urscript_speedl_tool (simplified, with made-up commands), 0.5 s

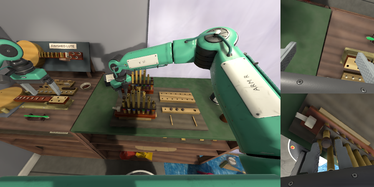R -106 424 426, 0 100 -1, 74 0 68, 29. L -466 326 341, 0 100 0, -100 0 -1, 110. Base. Camera 1526, 0 70 72, 100 0 0

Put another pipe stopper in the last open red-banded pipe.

right: speedl(in_tool([-0.033, 0.141, -0.062, 0.01, 0.00, 0.27]), a=5)
right: rq_move(188)
left: speedl(in_tool([0.000, 0.000, 0.000, 0.00, 0.00, 0.00]), a=5)
left: rq_move(0)
set_base([0.000, 0.000, 0.000])
